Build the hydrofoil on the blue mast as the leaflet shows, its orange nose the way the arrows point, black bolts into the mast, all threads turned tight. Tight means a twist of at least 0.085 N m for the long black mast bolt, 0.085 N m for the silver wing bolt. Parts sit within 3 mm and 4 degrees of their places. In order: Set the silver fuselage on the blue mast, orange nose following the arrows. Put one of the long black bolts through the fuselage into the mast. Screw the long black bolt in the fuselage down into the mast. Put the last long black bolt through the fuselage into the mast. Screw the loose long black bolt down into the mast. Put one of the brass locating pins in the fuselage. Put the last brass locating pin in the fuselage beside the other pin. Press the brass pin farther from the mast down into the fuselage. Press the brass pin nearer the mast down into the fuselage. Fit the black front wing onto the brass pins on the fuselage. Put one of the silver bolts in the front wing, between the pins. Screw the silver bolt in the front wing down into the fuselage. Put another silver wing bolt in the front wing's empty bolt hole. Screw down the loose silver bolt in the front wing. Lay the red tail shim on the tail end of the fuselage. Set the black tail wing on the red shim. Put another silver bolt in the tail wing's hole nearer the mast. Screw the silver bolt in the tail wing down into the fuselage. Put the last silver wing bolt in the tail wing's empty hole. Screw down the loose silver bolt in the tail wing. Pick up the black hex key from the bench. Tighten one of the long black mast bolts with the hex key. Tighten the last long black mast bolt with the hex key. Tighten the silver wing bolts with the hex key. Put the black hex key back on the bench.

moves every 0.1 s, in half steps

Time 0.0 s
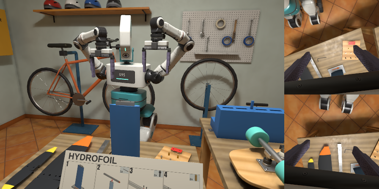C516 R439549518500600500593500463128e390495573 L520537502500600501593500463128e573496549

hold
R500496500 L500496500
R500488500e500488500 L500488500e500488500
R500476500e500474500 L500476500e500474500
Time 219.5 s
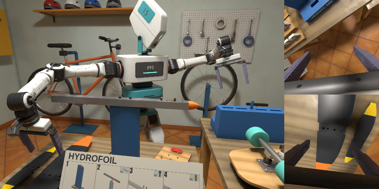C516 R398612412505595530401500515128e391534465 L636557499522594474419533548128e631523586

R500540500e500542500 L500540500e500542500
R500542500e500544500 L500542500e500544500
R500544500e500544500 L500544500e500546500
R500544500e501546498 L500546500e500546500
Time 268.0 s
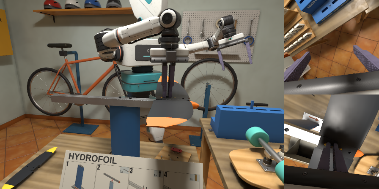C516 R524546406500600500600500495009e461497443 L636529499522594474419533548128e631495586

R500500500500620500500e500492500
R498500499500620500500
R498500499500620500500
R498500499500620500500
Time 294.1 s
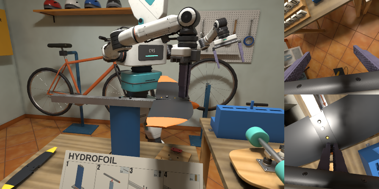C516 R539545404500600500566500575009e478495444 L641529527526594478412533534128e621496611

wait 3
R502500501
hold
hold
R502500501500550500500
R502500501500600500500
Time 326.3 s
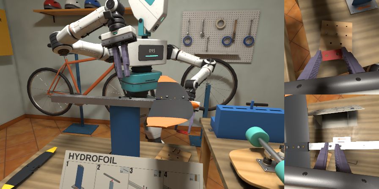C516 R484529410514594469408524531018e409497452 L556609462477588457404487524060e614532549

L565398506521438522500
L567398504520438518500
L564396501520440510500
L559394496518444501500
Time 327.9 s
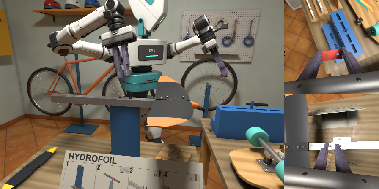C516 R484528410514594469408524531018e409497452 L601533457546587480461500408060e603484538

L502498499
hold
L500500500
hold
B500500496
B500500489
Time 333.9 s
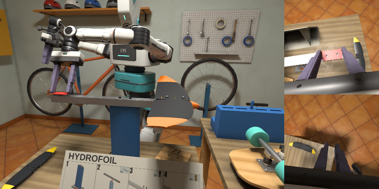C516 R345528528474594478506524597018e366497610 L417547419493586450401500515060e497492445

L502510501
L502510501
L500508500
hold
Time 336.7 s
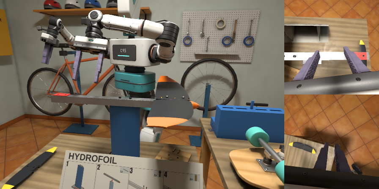C516 R345528528474594478506524597018e366498610 L448534415489589456401487500072e529489436

L617490481512482510500
L617488483512482510500
L617488483512484508500e609518518
L615492482512484508500e603516527
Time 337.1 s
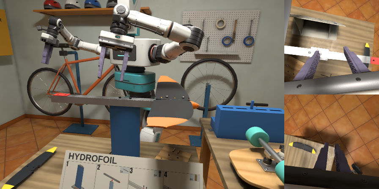C516 R345528528474594478506524597018e366497610 L474531411487592462403480487072e554493438

L609494483512484508500
L597494486510486507500
L578494489509488505500
L557496491506490502500
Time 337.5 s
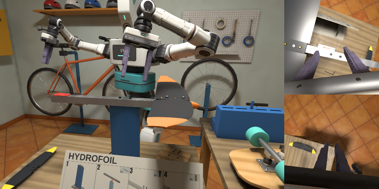C516 R345528528474594478506524597018e366498610 L495530408485593468406476475072e572498445

L533498495504494501500
L516498496
hold
hold
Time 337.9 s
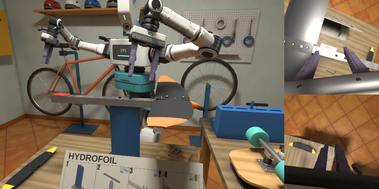C516 R345528528474594478506524597018e366498610 L499529407485594469407476472072e575499446

L500500500
hold
B500500502
B501500509
B502500521
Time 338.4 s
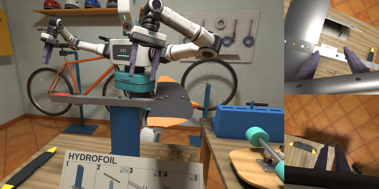C516 R345528526474594478505524597018e365498609 L501529407485594469407476471072e576499447

R501500498 B502500533
L502502499 B503500543
R501500498 L504500501 B504500553
R501500498 B505500561
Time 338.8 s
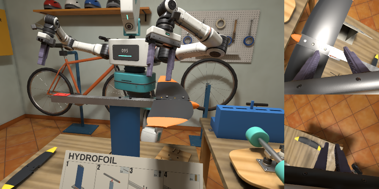C516 R350528507477594475493524597018e359497591 L519529408489594467412476460072e588499457

L500500500500498500500 B505501568
L502500501 B505501573
R502498499 B505500576
B506500577
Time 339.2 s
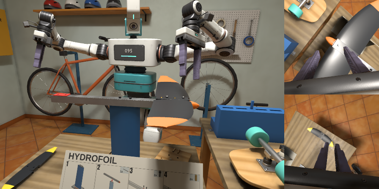C516 R363528474483594470472524593018e354497559 L550529415497594466423476441072e607499478

B506500577
B506501576
R500500500 B505501572
B505500566
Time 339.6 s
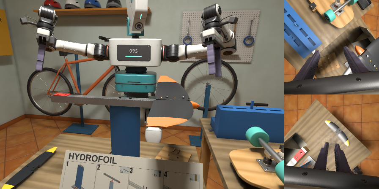C516 R385528445490594468451524584018e356497525 L580529430505594466438476425072e621499504

B504500559
L498500499 B504500551
R499500502 B503500541
B502500530
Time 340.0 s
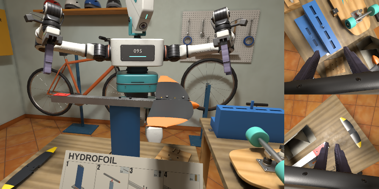C516 R403528428495594466439524575018e362497502 L598529443510594467451476416072e626499523

R498500501 L498500499 B501500519
R498500501 L496500499
R498500501 L497500497500502500500
hold
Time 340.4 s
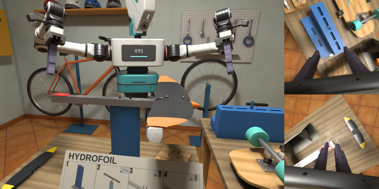C516 R406529425497594466436524573018e364497498 L601529447511594467453476415072e627499527

hold
hold
R484526498504496501540
R464558494506492502540
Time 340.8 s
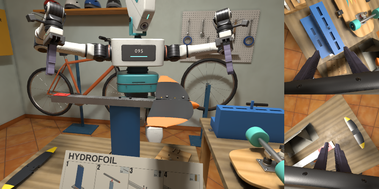C516 R405530425497594467435523573018e363498499 L601529446511594467453476415072e627499527

R448584492508488502540
R443600490509484505540
R442608492511482505528
R445610495511482505500
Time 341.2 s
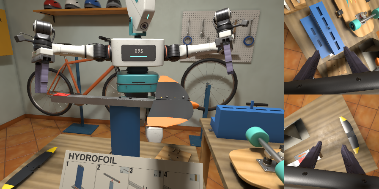C516 R393551423498596474427516566058e360505504 L601529446511594467453476415072e627499527

R450612501511480505500
R453614504511478505500
R459616505512476503500
R463616506512476503500
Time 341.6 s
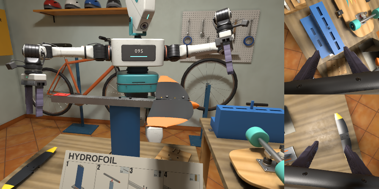C516 R383576423498598482417508555078e359510506 L601529446511594467453476415072e627499527

R466616509512474503500e502512486
R466616509510474503500e505512481
R465616507510476503500e509512474
R463616506510476501500
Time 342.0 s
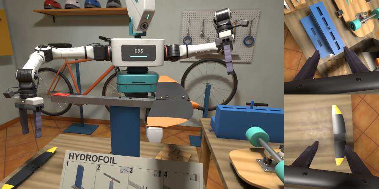C516 R376602425499600491408503538078e361513501 L601529447511594467453476415072e627499527

R465612507510476501500
R467606507510478501500
R474586505508482500500
R478566504504484499500
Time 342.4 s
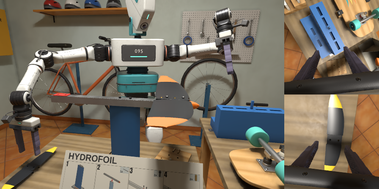C516 R369624426500600499403500523078e366519492 L601529446511594467453476415072e627499527

R487542503502490501500
R493524502
R498510499500498500500
R498502499
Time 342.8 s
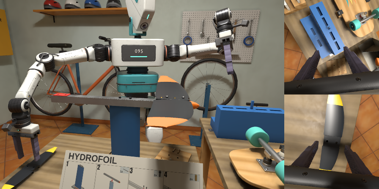C516 R367631427500600500402500518078e368523490 L601529446511594467453476415072e627499527

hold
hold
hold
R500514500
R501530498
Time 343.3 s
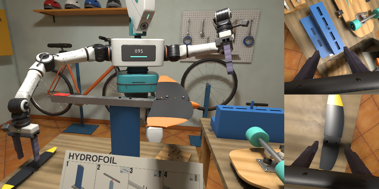C516 R366632427500600500402500518078e368523490 L601529446511594467453476415072e627499527

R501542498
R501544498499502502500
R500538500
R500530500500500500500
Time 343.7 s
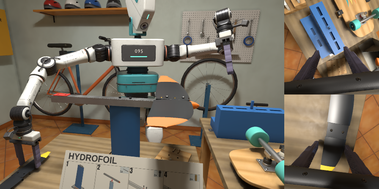C516 R367641427500600500402500519078e371528487 L601529446511594467453476415072e627499527

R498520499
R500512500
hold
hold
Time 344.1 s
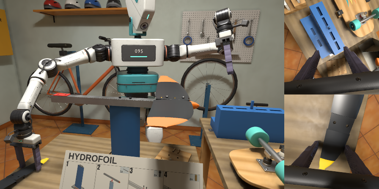C516 R366644427500600500402500518078e373530486 L601529446511594467453476415072e627499527

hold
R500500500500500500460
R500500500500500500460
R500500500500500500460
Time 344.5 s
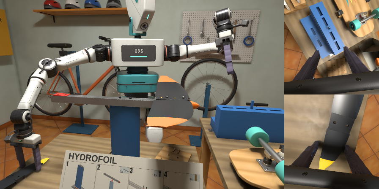C516 R366644427500600500402500518077e372530486 L601529446511594467453476415072e627499527

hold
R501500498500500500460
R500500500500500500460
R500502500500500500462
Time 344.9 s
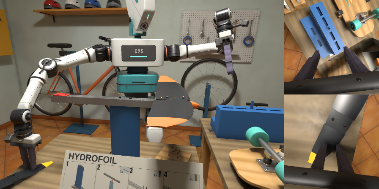C516 R366643427500600500402500518016e372530486 L601529446511594467453476415072e627499527

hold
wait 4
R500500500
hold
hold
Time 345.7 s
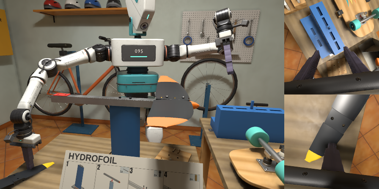C516 R366643427500600500402500518000e372530486 L601529446511594467453476415072e627499527

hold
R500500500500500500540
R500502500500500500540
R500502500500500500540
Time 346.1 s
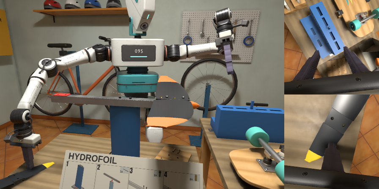C516 R366643427500600500402500518008e372530486 L601529446511594467453476415072e627499527

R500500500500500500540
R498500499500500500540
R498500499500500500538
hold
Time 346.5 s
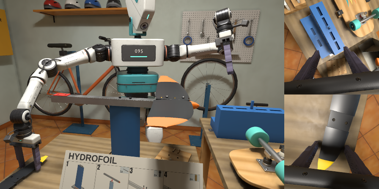C516 R366643426500600500402500518077e372530486 L601529446511594467453476415072e627499527

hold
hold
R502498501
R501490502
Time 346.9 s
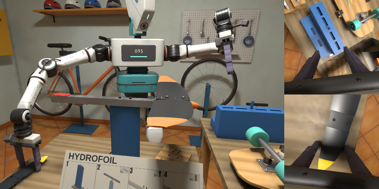C516 R366643427500600500402500518078e372530486 L601529446511594467453476415072e627499527

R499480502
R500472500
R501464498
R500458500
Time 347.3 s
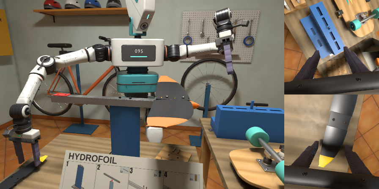C516 R366636427499600500402500518078e370526488 L601529446511594467453476415072e627499527

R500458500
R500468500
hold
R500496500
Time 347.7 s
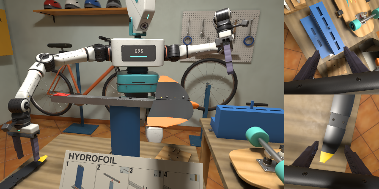C516 R366631427500600500402500518078e368523490 L601529446511594467453476415072e627499527

hold
hold
R492502477487504503500
R482502451473508507500
R477500435464510511500
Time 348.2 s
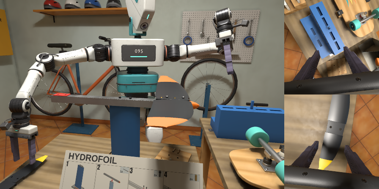C516 R364631420496599487403499522078e367523491 L601529446511594467453476415072e627499527

R476496429460512510500
R482496447467510505500
R488498470481506503500
R494500486491502502500
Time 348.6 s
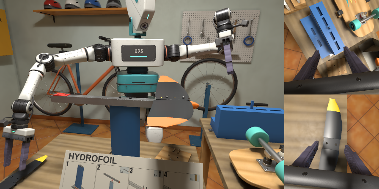C516 R360630410491594468404500528078e366523493 L601529446511594467453476415072e627499527

hold
hold
hold
R500514494
R497528489
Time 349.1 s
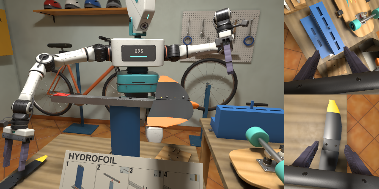C516 R360631409491594468404500528078e367524492 L601529447511594467453476415072e627499527

R497538489499500502500
R498542491
R499538496
R499530498
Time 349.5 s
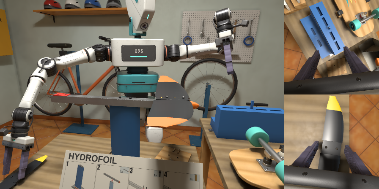C516 R360640407490594467404500528078e371530488 L601529446511594467453476415072e627499527

R500520500
R500512500
hold
hold
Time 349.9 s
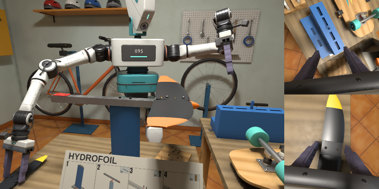C516 R360643407490594467404499528078e372532487 L601529446511594467453476415072e627499527

R500500500500500500460
R500500500500500500460
R500500500500500500460
hold
R499500502500500500460
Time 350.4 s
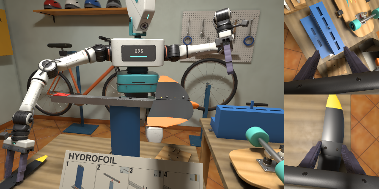C516 R360643407490594467404499528059e372532487 L601529446511594467453476415072e627499527

R499500502500500500490
R500500500500500500490
R500500500500500500490
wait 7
R498500499
hold
hold
hold
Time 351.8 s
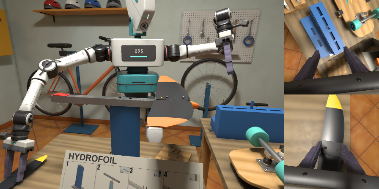C516 R359643407490594467404499528059e372532487 L601529446511594467453476415072e627499527

R500488500
R500472500
R500456500
R502446501e481462515
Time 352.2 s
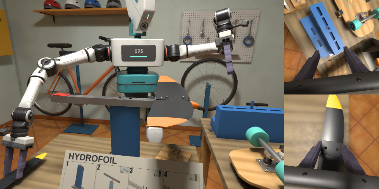C516 R359638407490594467404499528059e370528489 L601529446511594467453476415072e627499527

R506432502500492500500
R509422505501482498500
R514426508501472498500
R518438509500466500500
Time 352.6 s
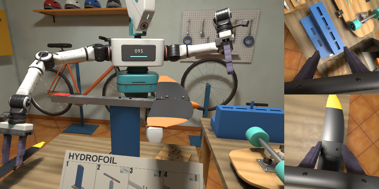C516 R361622408494594466401500516059e364520495 L601529446511594467453476415072e627499527

R520450510500462500500
R520458510500462500500
R520464510500462500500
R520466510501462498500
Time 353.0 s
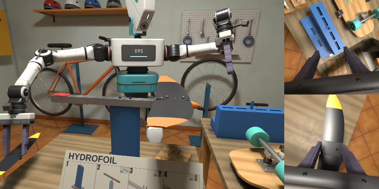C516 R366613411504594466401499488059e361517501 L601529446511594467453476415072e627499527

R520468510501462498500
R522470510500460500500
R520474510500460500500
R520474510500462500500
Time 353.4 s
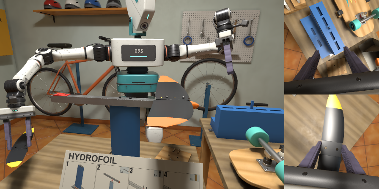C516 R370606413514594469409500459059e360516504 L601529446511594467453476415072e627499527

R520474510500462500500
R522474510500462500500
R520476510500462500500
R520476510500462500500
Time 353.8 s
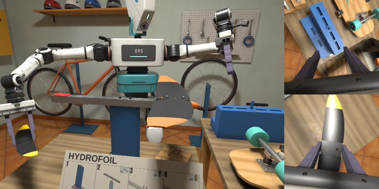C516 R375601415522594474424500435059e360515504 L601529446511594467453476415072e627499527

R520476510500462500500
R521478508500462500500
R519476507500462500500
R518476509500462500500
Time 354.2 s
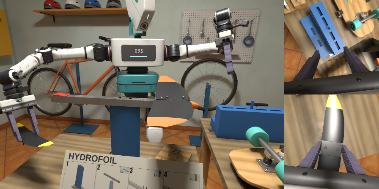C516 R379596417529594481446500416059e360515503 L601529446511594467453476415072e627499527

R518476509500462500500
R518474509500462500500
R516472509502462501500e507490481
R514470508502462501500e509488484
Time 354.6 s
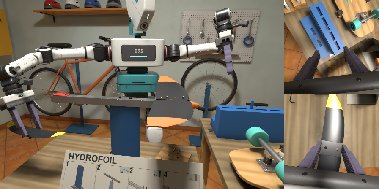C516 R383590419533594490473500404059e362514499 L601529446511594467453476415072e627499527

R514470510500462500500
R513468512500462500500
R509464511500462500500
R509462511500462500500
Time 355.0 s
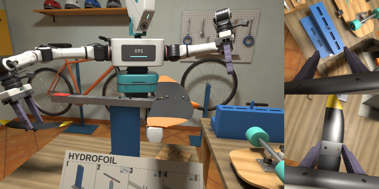C516 R385583421534594500501500400059e363512496 L601529446511594467453476415072e627499527

R509460513500462500500
R507458512502462501500
R505454512502462501500
R505454512500462500500
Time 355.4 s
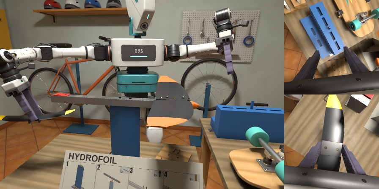C516 R387574424532594510530500405059e365510492 L601529446511594467453476415072e627499527

R505452512500462500500
R505450512500462500500
R506450510500462500500
R508452508500464500500
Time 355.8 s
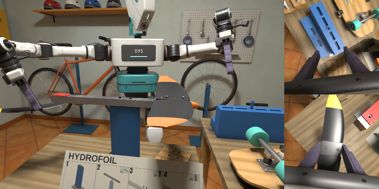C516 R388564426528594519556500417059e368507489 L601529446511594467453476415072e627499527

R513452506502462501500e519478476
R514452502502462501500e523476471
R517454499500462500500e524476473
R522456496500462500500e526476474
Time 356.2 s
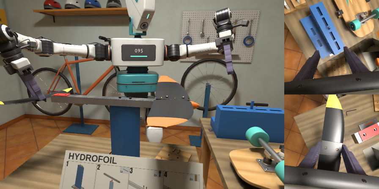C516 R391553427522594526578500437059e372503483 L601529446511594467453476415072e627499527

R527458493500462500500e530464473
R530460488500462500500e535454472
R535464485500462500500e542452470
R541468480500464500500e548454468
